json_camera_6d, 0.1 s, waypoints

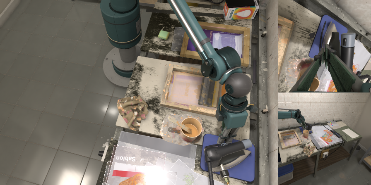R 368 201 928, 11 75 66, 10 65 -75, 2. Camera 1841, -6 -48 -88
{"arm": {"position": [0.368, 0.201, 0.928], "rotation": [0.989, -0.147, 0.009, 0.103, 0.649, -0.753], "gripper": 0.002}}

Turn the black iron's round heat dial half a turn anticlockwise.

{"arm": {"position": [0.356, 0.204, 0.926], "rotation": [0.989, -0.147, 0.012, 0.105, 0.647, -0.755], "gripper": 0.006}}
